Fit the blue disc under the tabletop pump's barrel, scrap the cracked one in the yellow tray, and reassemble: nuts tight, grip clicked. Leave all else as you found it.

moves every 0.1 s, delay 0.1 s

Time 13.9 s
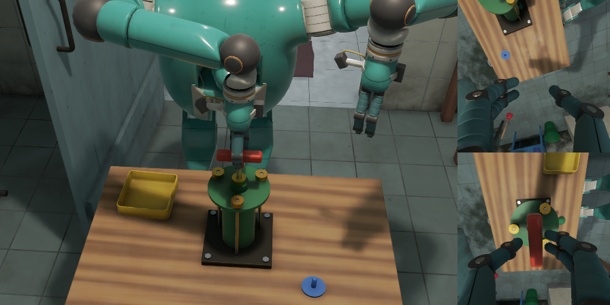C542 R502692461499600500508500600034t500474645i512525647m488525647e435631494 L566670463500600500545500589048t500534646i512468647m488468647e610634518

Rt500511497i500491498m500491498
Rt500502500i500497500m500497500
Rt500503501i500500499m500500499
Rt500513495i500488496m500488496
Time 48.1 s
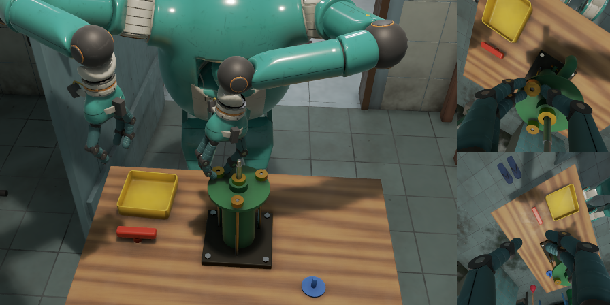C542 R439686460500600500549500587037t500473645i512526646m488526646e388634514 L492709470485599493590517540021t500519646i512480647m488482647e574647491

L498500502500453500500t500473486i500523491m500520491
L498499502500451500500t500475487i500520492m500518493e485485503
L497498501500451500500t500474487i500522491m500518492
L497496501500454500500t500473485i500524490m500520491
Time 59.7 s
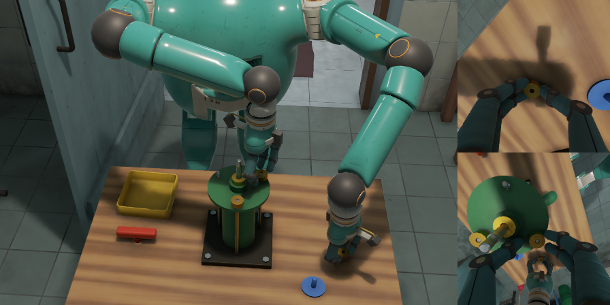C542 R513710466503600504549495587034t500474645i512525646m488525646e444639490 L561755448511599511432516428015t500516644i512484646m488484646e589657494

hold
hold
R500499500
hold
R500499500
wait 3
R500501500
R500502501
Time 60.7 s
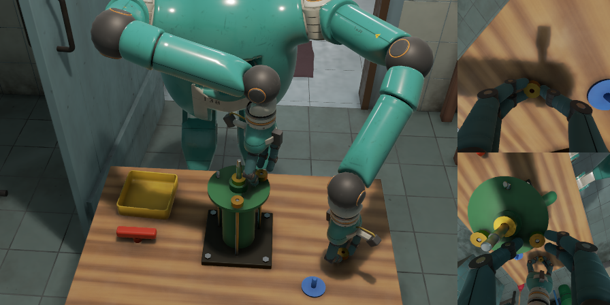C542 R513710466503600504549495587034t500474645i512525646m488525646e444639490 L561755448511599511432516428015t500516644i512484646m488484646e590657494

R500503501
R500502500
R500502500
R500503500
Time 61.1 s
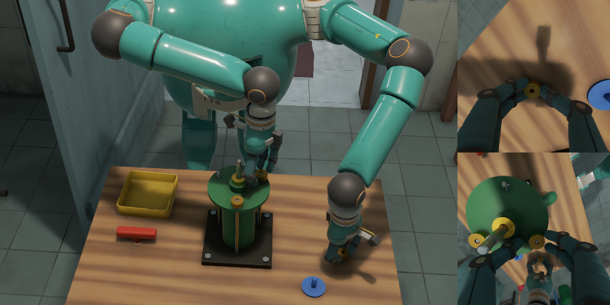C542 R513710466503600504549495587034t500474645i512525646m488525646e444639490 L561755448511599511432516428015t500516644i512484646m488484646e590657494

R500503500
R500502500
R500502500
R500503500
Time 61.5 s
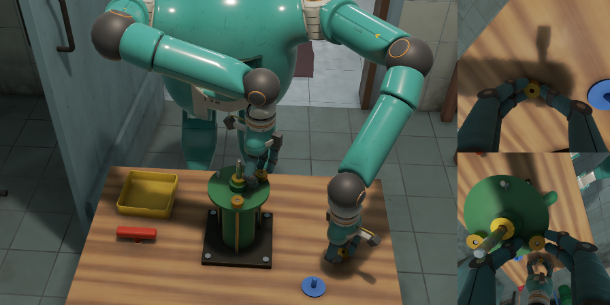C542 R513711466503600504549495587034t500474645i512525646m488525646e444639490 L561755448511599511432516428015t500516644i512484646m488484646e589657494

hold
R500500500t500499500
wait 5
R500498499506500497500t500507500i500493500m500493500 Lt500486494i500512495m500513495
R500496498511500494500t500511500i500488500m500488500 L500500500499500501500t500499500i500501500m500501500
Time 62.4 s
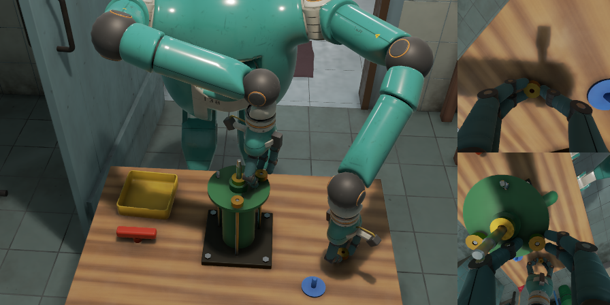C542 R513712466503600504549495587034t500474645i512525646m488525646e444639490 L561755448511599511432516428015t500516644i512484646m488484646e589657494

R499498498508500496500t500512500i500488500m500488500 L500501500498500502500t500501500i500499500m500499500
Rt500502499i500498499m500498499 L500501500496500503500t500502500i500498500m500498500
R499500499500499500500t500512493i500489494m500489494 L501501501496500504500t500504500i500497500m500497500
Rt500525485i500479489m500478489 L501499501497500504500t500507501i500494500m500493500
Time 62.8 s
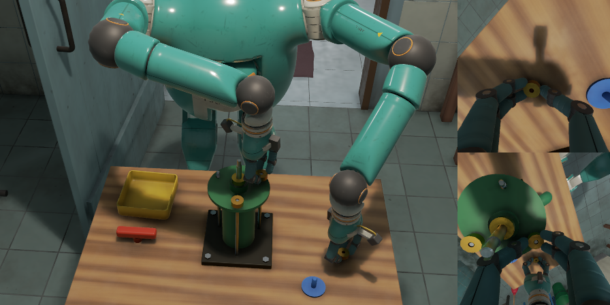C542 R514711466508599514548484586018t500483646i512518648m488519648e442643488 L561755449509599509432513428019t500517644i512482646m488482647e592657495

R499500499500497500500t500533477i500471484m500470484 L500488500500500501500t500509501i500493500m500493500
R500499499499494500500t500532478m500470484 L498474497503500497500t500506501i500495500
R500499499499484500500t500534477i500469484m500467483 L492464490504498496500m500498500
R500499499500473500500 L485462482503496497500
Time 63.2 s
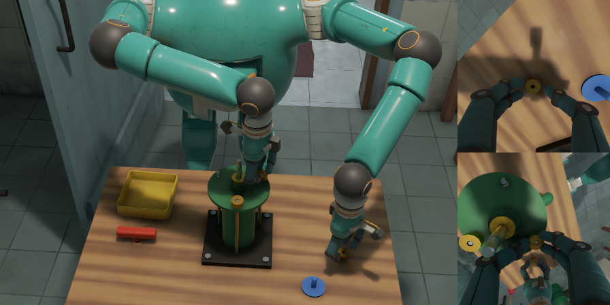C542 R514711466508599515545483588014t500486642i512517645m488518645e442643488 L561752449506600507431509428033t500525645i512476646m488476647e593654496

R501499499500459500500 L476470472501494499500
R501500500499448500500 L470479465499492500500
R501500500499443500500 L470488465498492501500
R501503501500442501500t500528481 L475494471498493502500
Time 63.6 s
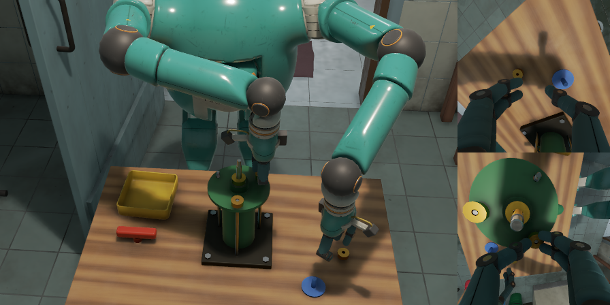C542 R514710466499599516490484598007t500492640i512515645m488516646e447647487 L552737438508599510438513423035t500527646i512474646m488474647e582653492

R500503502500441501500 L485503482498496501500
R499503502500441501500e509502501 L493510491
R498504502500442501500 L498510496
R497504502500442501500
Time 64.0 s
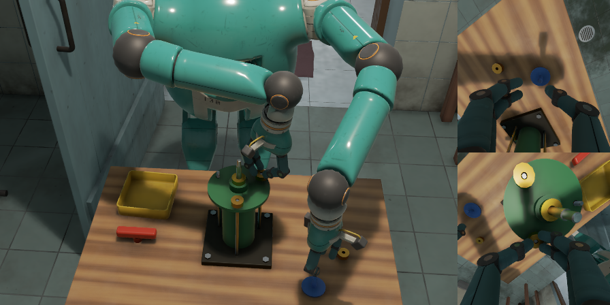C542 R515710466487599509419484557007t500491640i512515645m488516646e453648488 L545738429506599508443510418035t500527646i512474646m488474647e572658488

R496504502500442501500
R496504501500442501500e491499499
R495504501500442501500e489500498
R495504500500442501500e485500498
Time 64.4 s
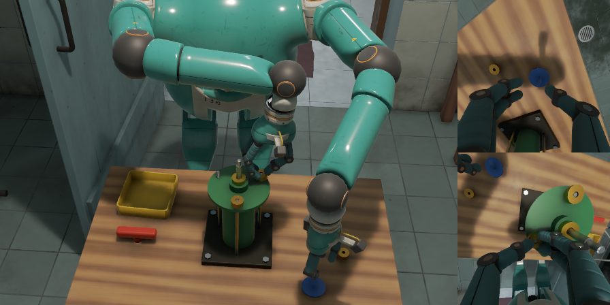C542 R516710467485599496404485476007t500491640i512514645m488516646e452648487 L545738429506599508443510418035t500527646i512474646m488474647e572659488

R494504499500442501500
R494504498500442501500
R494504498499442501500 L499501500
R494504497499442501500
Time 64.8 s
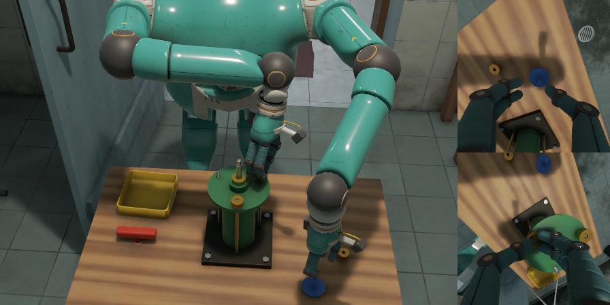C542 R515710468492599487446485417007t500491640i512514645m488515646e445649486 L545738429506600508443510418035t500527646i512474646m488474647e572659488

R494504496499442501500
R494504495499443500500
R495504495499442500500e481508498
R496504494499442500500
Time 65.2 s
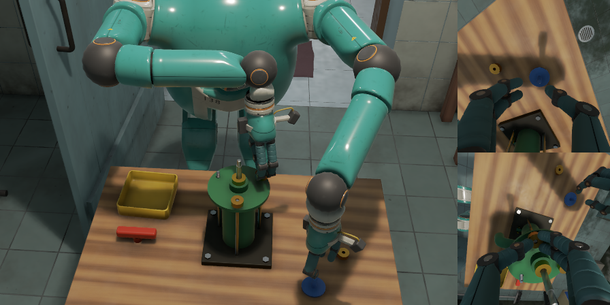C542 R514710468507599486536484408007t500491640i512514645m488516646e437653485 L544738429506599508443510418035t500527646i512474646m488474647e572658488

R497504494499442500500
R497504494500446500500
R498504495500466500500
R499504496499488500500
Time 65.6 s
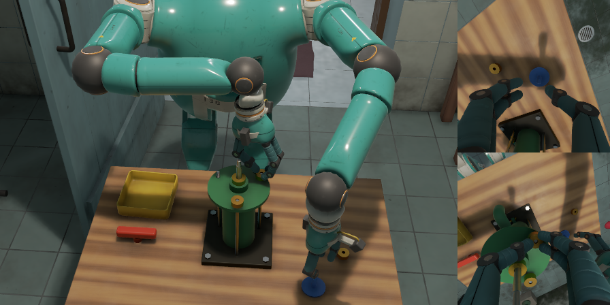C542 R513710468515599495593484466007t500491640i512514645m488516646e432657485 L544738429506599508443510418035t500527646i512474646m488474647e572659488

hold
hold
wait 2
L500501498
hold
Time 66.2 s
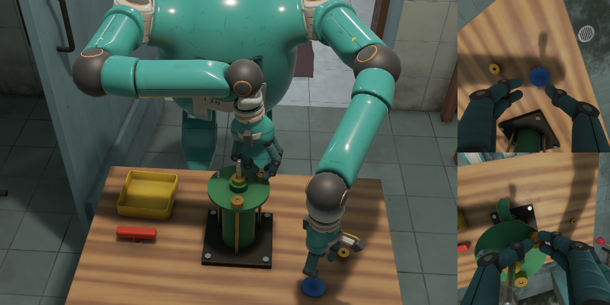C542 R513710468515599496596484476007t500491640i512515645m488516646e432658485 L544738429506599508443510418035t500527646i512474646m488474647e572659488

L500502499
Le498498500
hold
hold
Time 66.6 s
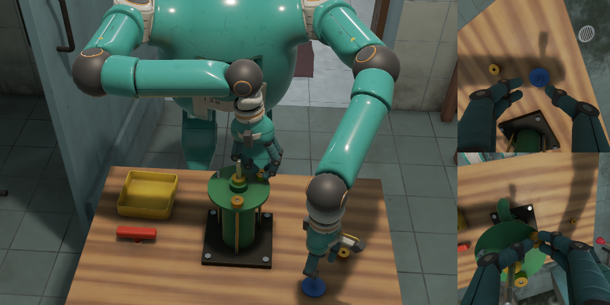C542 R513710468515599496596484476007t500491640i512514645m488516646e432658485 L544739429506599508443510418035t500527646i512474646m488474647e572659488

R500504498t500525484i500474486m500472486
R501503499t500511495i500487494m500486493
R501503500t500492504i500503500m500502500
Rt500484505i500509501m500508501
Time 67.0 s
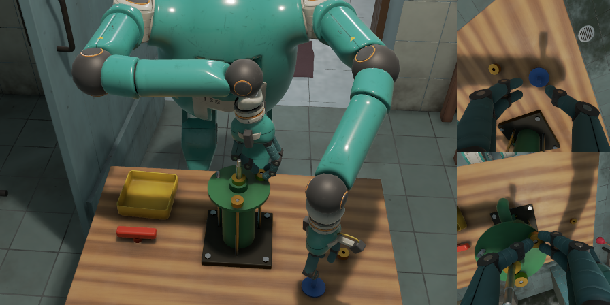C542 R513710468515599496596484476007t500491640i512514645m488516646e432657485 L544739429506599508443510418035t500527646i512474646m488474647e572658488

Rt500482505i500511501m500510501
R500504500t500480505
Rt500488503i500503500m500503500
R500500500500501499500t500499500
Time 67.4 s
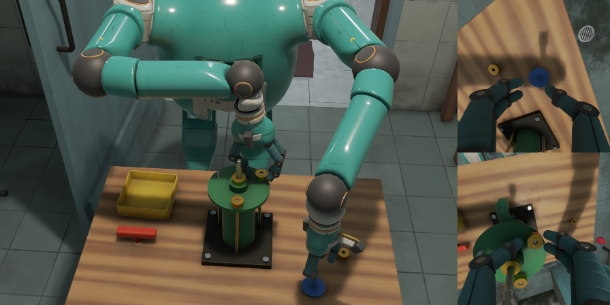C542 R514710468515599496596484476032t500475645i512524646m488524646e432658485 L544739428506599508443510418035t500527646i512474646m488474647e572658488

R500500501500503500500t500504499
R500500500500509500500
R501500501500527500500t500502500
R501499502500546500500
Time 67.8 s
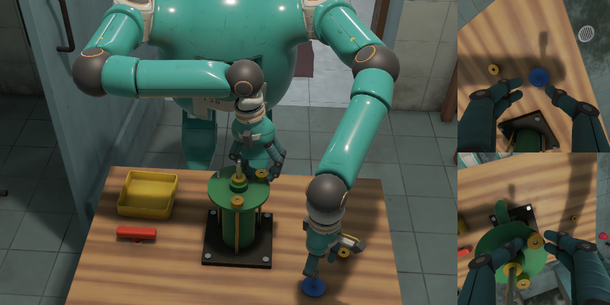C542 R514710468515599495594484470033t500474645i512524646m488524646e432657485 L544739428506599508443510418035t500527646i512474646m488474647e572658488

R502499503499556500500
R502499502499560499500
R502499501499561499500e516486503
R502498501498560500500
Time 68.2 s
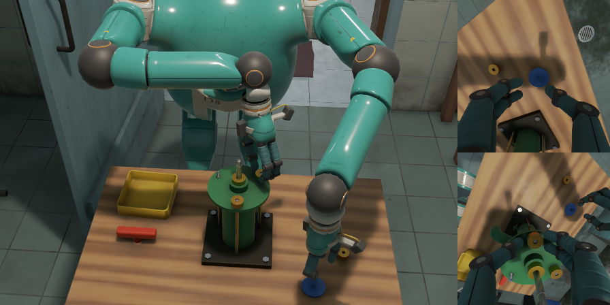C542 R514710468508599485548483414033t500475645i512524646m488524646e435653485 L544739428506599508443510418035t500527646i512474646m488474647e572658488

R503497501497561500500
R503497500497561500500
R503498499497561501500
R502498498498561502500e527492506
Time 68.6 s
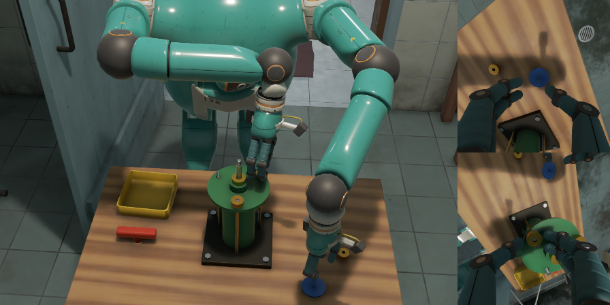C542 R515709468490598482453479414033t500475645i512524646m488524646e445648487 L544739429506599508443510418035t500527646i512474646m488474647e572658488

R502498498499560501500
R502499498499560500500
R501502497500560499500
R500502497500560498500
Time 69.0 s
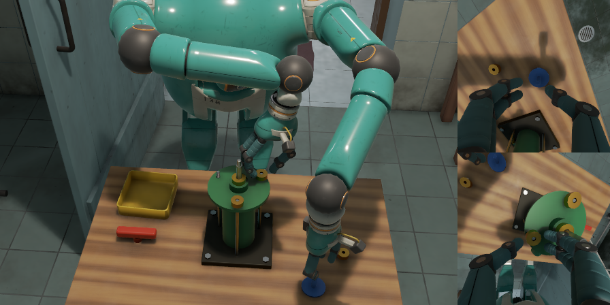C542 R515708468478597496404478483033t500475645i512524646m488524646e456647489 L544739428506599508443510418035t500527646i512474646m488474647e572658488

R499503498499560498500
R498503498499560498500
R498503498498560498500
R498502498498560499500e484495499
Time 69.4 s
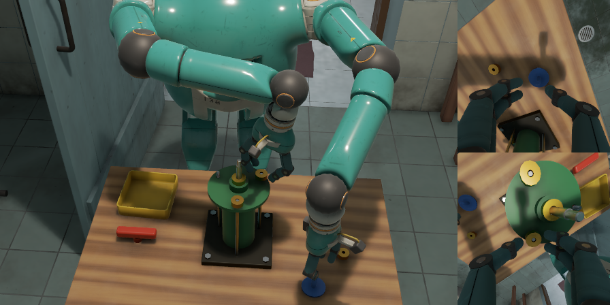C542 R515709467484598511419480555033t500475645i512524646m488524646e455649488 L544739428506599508443510418035t500527646i512474646m488474647e572658488

R498502499498560499500
R497501499499561499500
R497500500499561500500
R497500500500558501500
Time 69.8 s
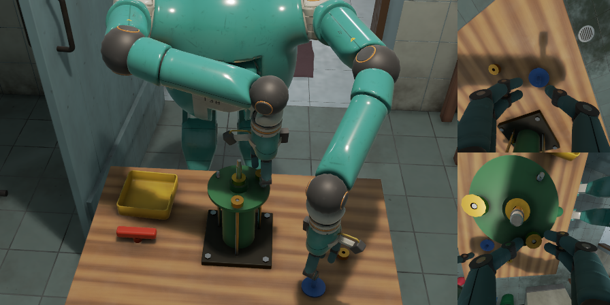C542 R514710467501599516503484599033t500475645i512524646m488524646e447646487 L544739428506599508443510418035t500527646i512474646m488474647e572658488

R499500500500538500500
R500500500500515500500
hold
hold
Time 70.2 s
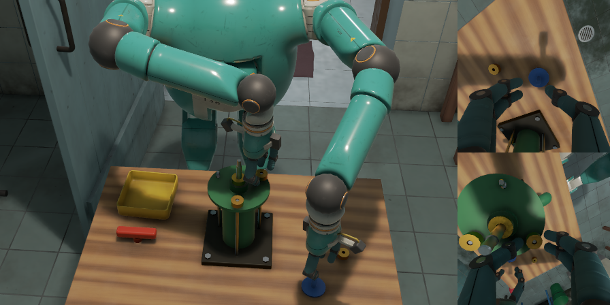C542 R514710467507599514546484587033t500475645i512524646m488524646e442643488 L544739428506599508443510418035t500527646i512474646m488474647e572658488

Rt500503500i500498500m500497500 L497508499t500497500i500503500m500504500
R500501500500499500500t500505500i500491500m500496500 L493517498t500495500i500504500m500505500
Rt500505500i500496500m500496500 L493523498t500495500i500504500m500505500
R500501500500498500500t500505500i500496500m500496500 L496523499t500495500i500504500m500505500
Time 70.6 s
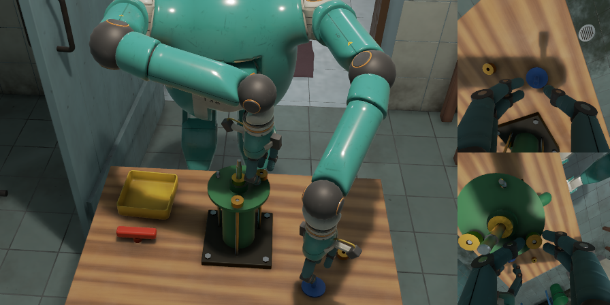C542 R514710467507599514545484588025t500478645i512520646m488522646e442643488 L543744428506599508443510418029t500523646i512477646m488478647e570661487

R500500500500497500500t500505500i500496500m500496500 L499519500t500495500i500504500m500504500
R500501500500492500500t500499500m500496500 L500515500t500499500i500501500m500501500
R501501500500472500500t500508497i500495498m500495498 L500508500t500492497i500506498m500506498
R502500500500452500500t500523489i500484493m500485494 L500503500t500499500i500502500m500501500
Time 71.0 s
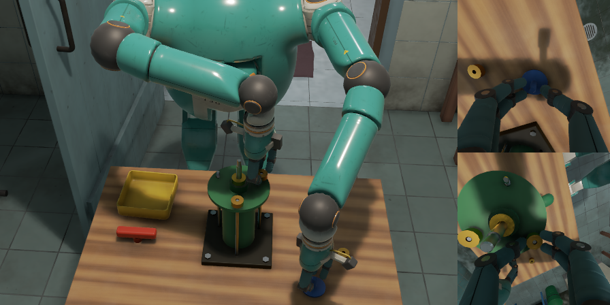C542 R514711467506599515535484592020t500480646i512517647m488518646e443644488 L542751428506599508443510418021t500519645i512481646m488482647e568666486

R503500500500442500500t500534480i500476488m500476488e520506500 Lt500494498i500504499m500505498
R503500501500440500500t500528485i500480491m500480491 Lt500489496i500508498m500509497
R502499503500439500500t500529484i500478490m500478490 Lt500502501i500500501m500499501
R502499503500439500500
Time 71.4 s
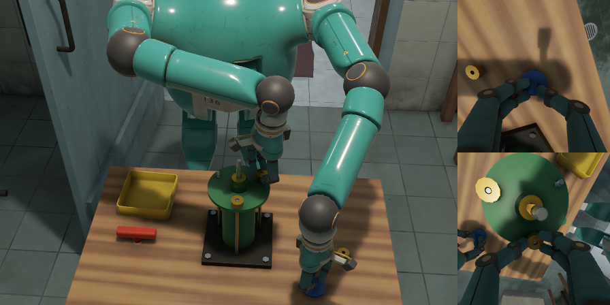C542 R515711466492599514455484588014t500484644i512515645m488516645e450647487 L542751428506599508443510418005t500510642i512487645m488489644e568667486

R502500503500439500500i500479491 Lt500508503i500496502
R501499504500439500500t500528485m500479491
R500499504500440500500
R500500504500440500500 Lm500499500
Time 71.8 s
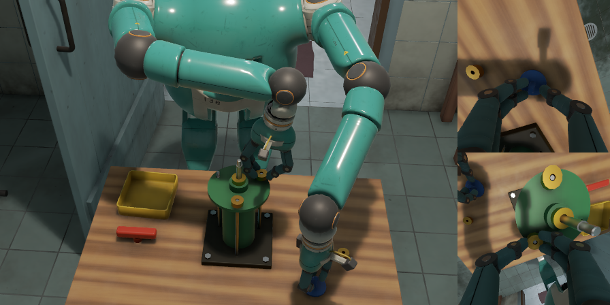C542 R515711467484599503403484520014t500484644i512515645m488516645e454649488 L542751428506599508443510418017t500518645i512484647m488484647e568667486

R499500504500439500500e492497499
R498500504501439500500t500527486i500479491m500480491
R498500503501439500500
R497500502500440500500
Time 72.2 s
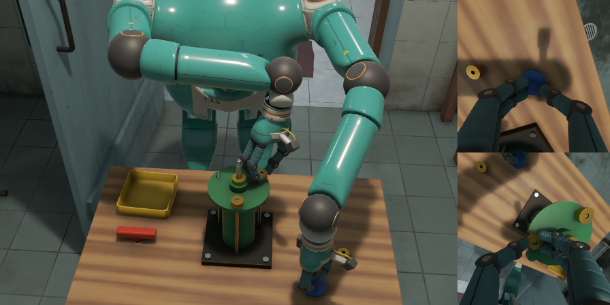C542 R515711468487599490424484437014t500484644i512516645m488516645e450649487 L542751428506599508443510418018t500518645i512484647m488483647e568667486

R497500502500440500500t500526487i500480492m500480492
R497500501501440500500
R497500500501439500500t500525487i500480491e478506498
R497500500500440500500
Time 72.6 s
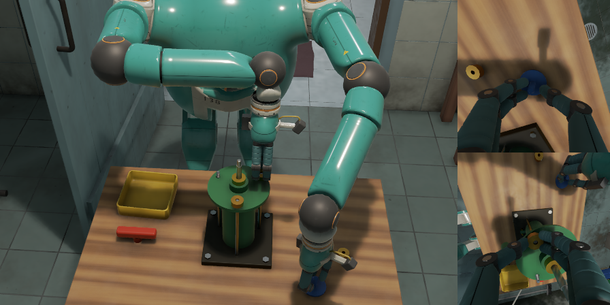C542 R515711468498599484490484402014t500485644i512516646m488516646e442651486 L542751428506599508443510418018t500518645i512484647m488483647e568667486

R497500499500440500500t500524488i500480492m500481492
R498500499501439500500
R498499498501440500500
R499500498500444500500t500523489i500481492e493509499
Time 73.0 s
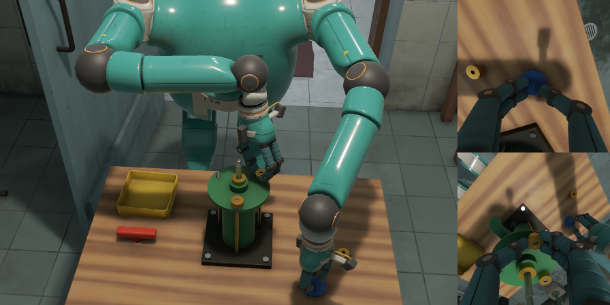C542 R514711468511599488569484430014t500484644i512516646m488516646e434655485 L542751428506599508443510418018t500518645i512484647m488483647e568667486

R499500499500463500500i500482492
R500500500500485500500t500522489m500482492
hold
hold
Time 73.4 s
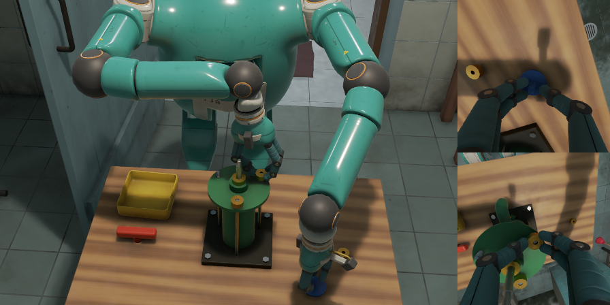C542 R514710468516599496596484476015t500484644i512516646m488516646e432658485 L542751428506599508443510418018t500518645i512484647m488483647e568667486

hold
hold
hold
L500499501
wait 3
Lt500495500i500505500m500505500
hold
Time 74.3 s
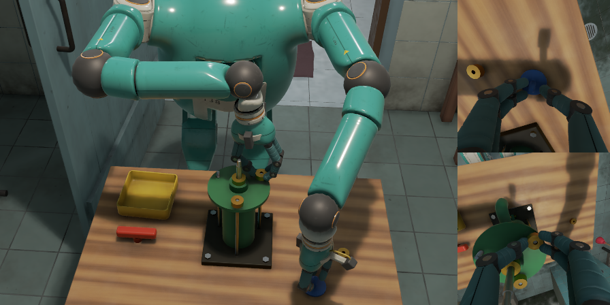C542 R514711468516599496596484476015t500484644i512516645m488516646e432658485 L542751428506599508443510418018t500518645i512484647m488483647e568667486

Lt500495500i500506500m500505500
Lt500495500i500506500m500506500
Lt500495500i500506500m500505500
Lt500495500i500506500m500506500
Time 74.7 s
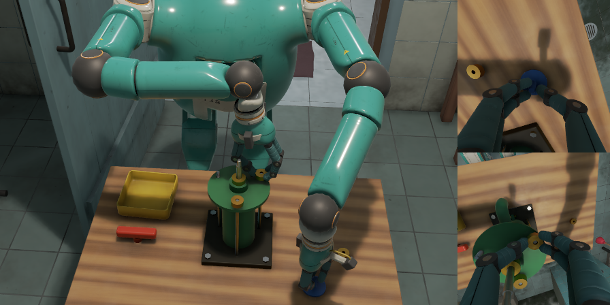C542 R514710468516599496596484476015t500484644i512516645m488516646e432658485 L542751428506599508443510418007t500513645i512489647m488488647e568667486

Lt500499499i500502499m500501499
Lt500497498i500503498m500503498
Lt500494497i500505497m500505497
hold
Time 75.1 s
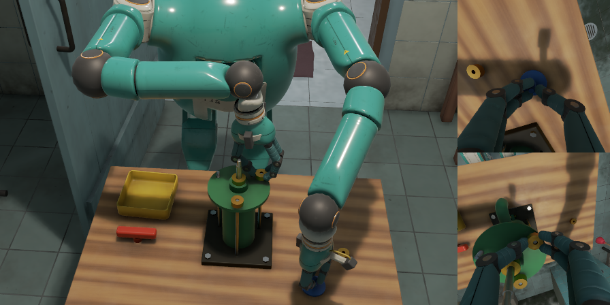C542 R514711468516599496596484476015t500484644i512516645m488516646e432658485 L542751428506599508443510418001t500510645i512493647m488492647e568667486

hold
Rt500513495i500490496m500490496 L500485500
Rt500501500i500499500m500499500 L501470501
R500499501t500499500i500501500m500501500 L505457507t500495498
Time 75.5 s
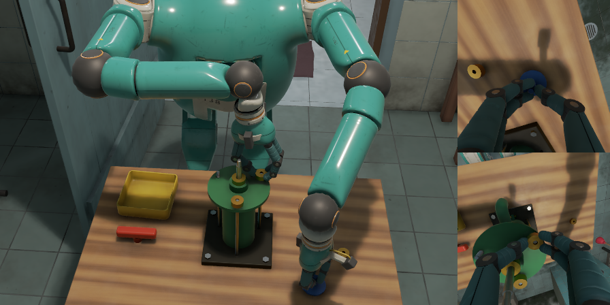C542 R514711468516599496596484476015t500484644i512516645m488516646e432658485 L542751428506599508443510418000t500509645i512493646m488493646e569665486

R500499500500501500500t500498500i500502500m500502500 L511452515
R500499500500503500500t500497500i500503500m500503500 L517447524e530456517
R500500501500509500500t500497500i500504500m500503500 L520447531e534456523
R500500501500527500500m500503500 L522448534e536460528
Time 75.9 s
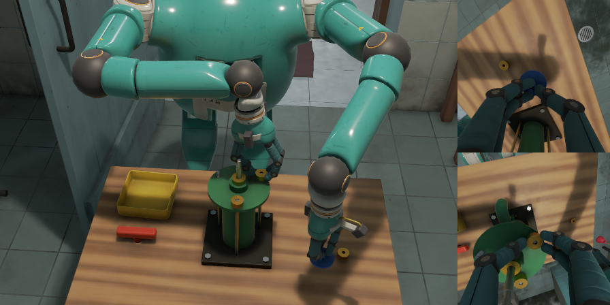C542 R514710468516599496595484474021t500481645i512518646m488519646e432658485 L546729434506600507443510418000t500509645i512493646m488493646e578650491

R501499501499546500500 L522449532e533466529
R502499502499556500500t500498500 L522450533e530470531
R502499502499560500500t500497500i500502500m500501500 L522449533
R502498502499561499500m500501500 L521451531
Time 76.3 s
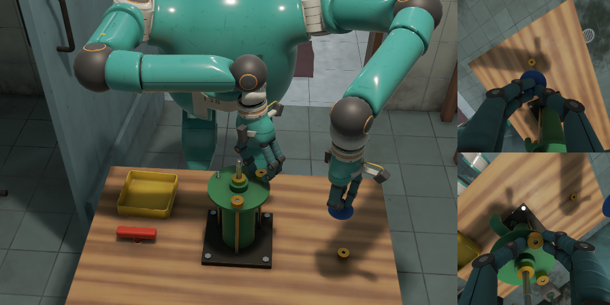C542 R514710468512599489573483434026t500479645i512521646m488522646e434654485 L554710446506600507443509418000t500509645i512493646m488493646e593634504

R503498501498561499500 L518456527
R502498500497561500500t500499500m500501500 L514465522e518494520
R503497499497560501500 L511474517e514500513
R503497499497561501500 L507486510
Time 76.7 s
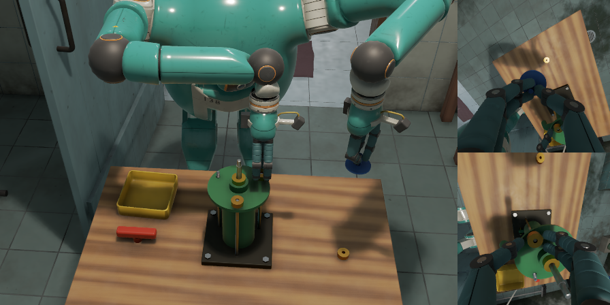C542 R514709468499598481495481402030t500476645i512523646m488523646e442650486 L563690459506600507443509419000t500508645i512493646m488493646e603628516

R503498499498561501500e527491506 L503495503501500500500
R502498498499561501500
R501499497499560500500
R500502497500560499500
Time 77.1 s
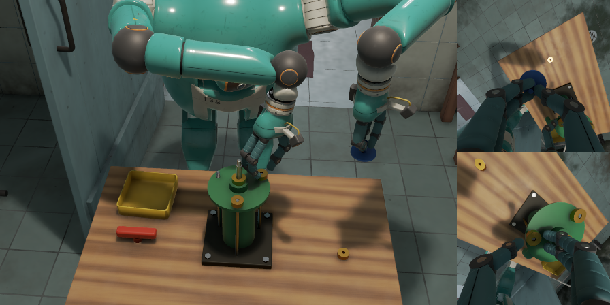C542 R515708468480597489415478452031t500475645i512523646m488523646e454646488 L565685463506599508443510419000t500508645i512493646m488493646e605628518

R500502497500560498500
R499503498499560498500
R499503498499560498500
R498502498498560498500
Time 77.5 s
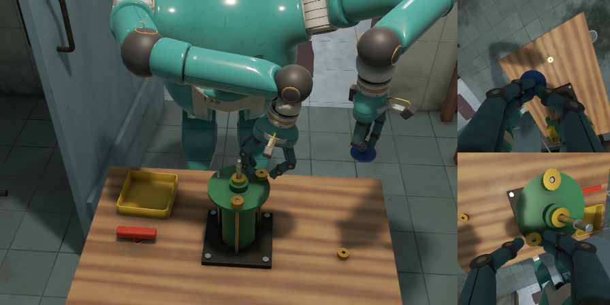C542 R515709467481598507409480536031t500475645i512523646m488523646e456648488 L565685463506599508443510419000t500508645i512493646m488493646e605628518

R497502498498560499500
R497502499498560499500e481493499
R498501499499560499500
R498500500499560500500
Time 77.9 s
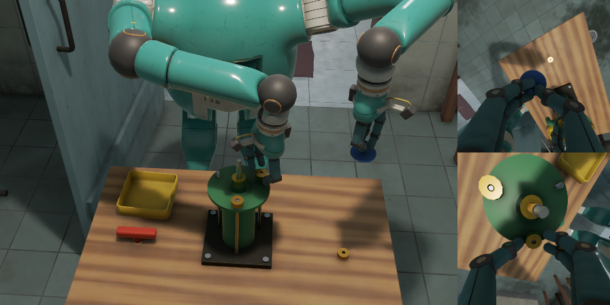C542 R514710467495599516470483594031t500475645i512523646m488523646e450648487 L565685463506599508443510419000t500508645i512493646m488493646e605628518

R498500500500558500500
R498500501500539500500
hold
R500500500500503500500 L500500500
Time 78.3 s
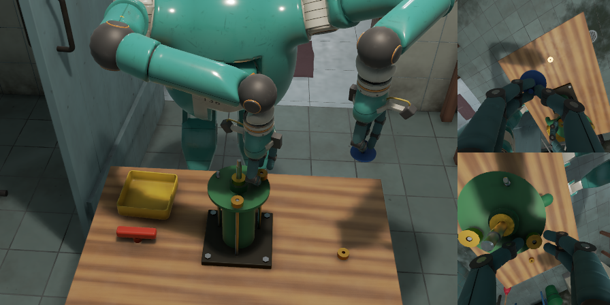C542 R514710467507599515544484589031t500475645i512523646m488523646e442644488 L565685463506599508443510419000t500508645i512493646m488493646e605628518

hold
hold
R500500500500499500500t500503500i500498500m500498500
Rt500504500i500496500m500496500
